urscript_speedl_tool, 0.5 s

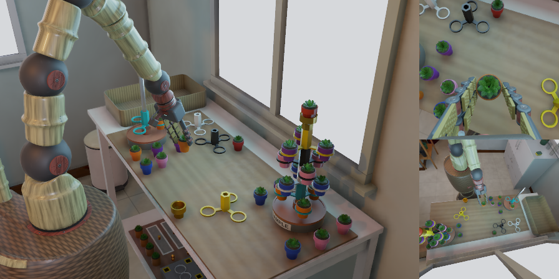R -111 803 1398, 23 92 30, 79 0 -61, 47. Base. Camera 992, -1 50 87, 100 2 0

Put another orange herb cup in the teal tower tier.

speedl(in_tool([0.036, -0.217, 0.018, -0.07, 0.04, 0.16]), a=5)
rq_move(169)
set_base([0.000, 0.000, 0.000])
